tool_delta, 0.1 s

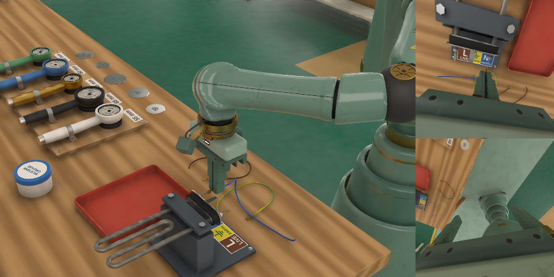R 134 360 1287, 0 100 0, 20 0 98, 110. L 21 655 838, 1 100 0, -60 0 80, 3. Camera 753, 0 55 84, 100 -1 0

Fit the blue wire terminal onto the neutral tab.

R501499500 L505499500500502500498
